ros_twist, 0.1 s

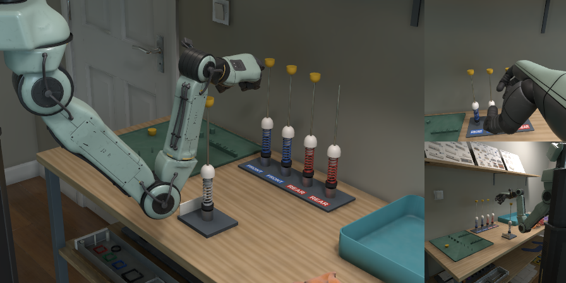R 524 341 354, 3 70 -72, 91 27 30, 23, tips 22 27 129, 22 86 130, 8 52 90, -13 49 80. Base. Camera 432 -1399 947, 1 92 -40, 100 -1 1

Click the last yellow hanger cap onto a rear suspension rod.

twist: {linear: {x: -0.183, y: 0.140, z: 0.037}, angular: {x: 0.19, y: 0.18, z: 0.04}}
gripper: {position: 0.023}
thumb: {thumb_x: 0.000, thumb_y: 0.000, thumb_z: 0.000}
index: {index_x: 0.000, index_y: 0.000, index_z: 0.000}
middle: {middle_x: 0.000, middle_y: 0.000, middle_z: 0.000}
ring: {ring_x: 0.000, ring_y: 0.000, ring_z: 0.000}
cmd_vel: {linear: {x: 0.000, y: 0.000}, angular: {z: 0.00}}
